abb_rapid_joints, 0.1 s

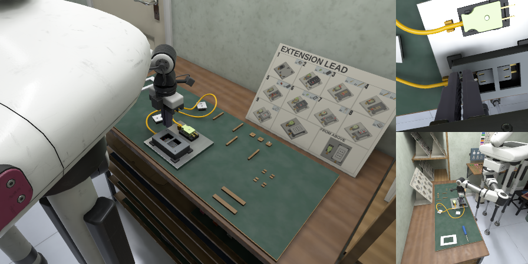R joints -63 91 80 132 -96 -97 133, 592 -14 87, 0 1 -100, -39 -92 -1, 4. Torso joints 554. Base. Camera -12 -348 636, 71 26 -65, 37 -93 2
MoveAbsJ [-63.1,90.8,80.4,132.2,-96.5,-97.2,133.3], vmax, fine, tool0;
g_MoveTo 4.4;
Set_torso [554.3];
Set_base [0.0,0.0,0.0];

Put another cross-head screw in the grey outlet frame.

MoveAbsJ [-63.8,90.3,81.5,132.7,-95.5,-96.8,133.7], vmax, fine, tool0;
g_MoveTo 0.4;
Set_torso [552.9];
Set_base [-0.2,0.0,0.0];
